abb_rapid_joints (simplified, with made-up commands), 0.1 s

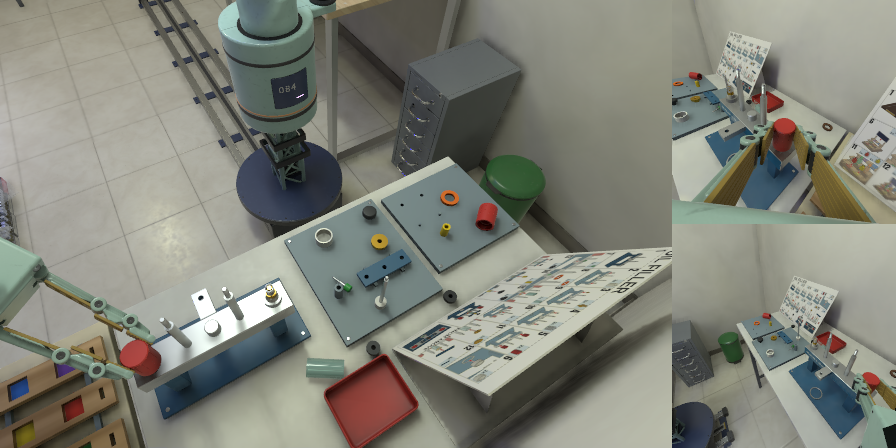R joints 54 59 70 64 74 -126, 829 -597 175, 66 56 -50, 64 -77 -1, 40. Torso joints 153. Base. Camera 1126 -412 764, -48 28 -83, 51 86 0
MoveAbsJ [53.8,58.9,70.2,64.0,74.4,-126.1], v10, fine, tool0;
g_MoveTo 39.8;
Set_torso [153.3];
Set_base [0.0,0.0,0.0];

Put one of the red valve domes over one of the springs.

g_MoveTo 50.1;
